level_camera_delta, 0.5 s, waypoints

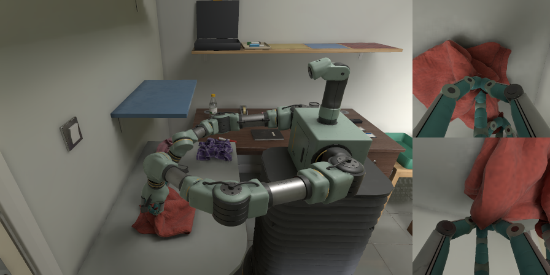R -229 670 791, -53 83 -16, -7 -24 -97, 0, tips 0 -9 147, 3 8 145, -5 4 148. L -211 671 661, -20 97 14, -94 -16 -30, 0, tips 0 5 147, 6 -2 148, -10 -7 148. Base. Camera 1543, -1 48 88, 100 2 0

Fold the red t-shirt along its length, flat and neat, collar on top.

R501499500500500500530t500526483i476480477m530481471 L501499499500500500533t500475483i468516472m533521472 B500500500
